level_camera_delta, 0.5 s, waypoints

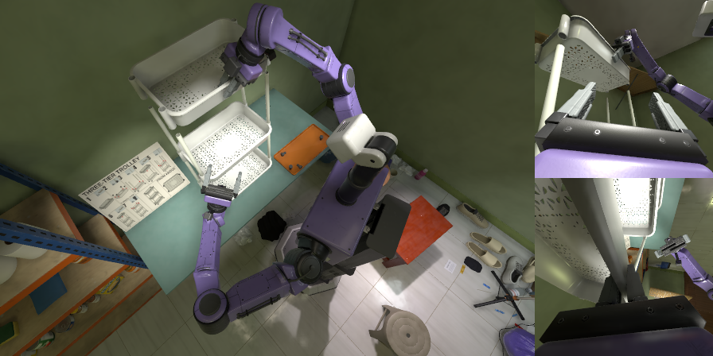R -131 501 525, -57 82 -4, 63 40 -66, 15. L -164 727 375, 30 -76 57, 95 26 -16, 94. Base. Camera 1259, -2 90 44, 100 2 0

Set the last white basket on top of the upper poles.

R499531502499498499485 L500500500 B500500500
